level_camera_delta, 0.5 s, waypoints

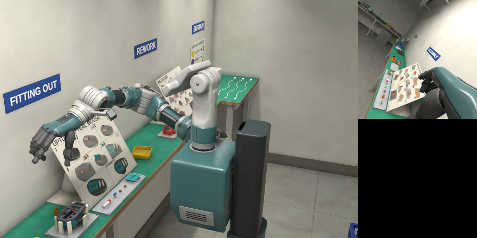R -344 504 1015, -27 90 -36, -51 -45 -73, 84, tips 15 -12 123, 18 105 124, 5 68 115, -13 75 119, -26 86 109. Base. Camera 1656, 0 35 94, 100 -1 0

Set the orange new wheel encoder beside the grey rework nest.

R500500500500500500488t500500500i497500500m502475459r503465451l505453451 B500500500
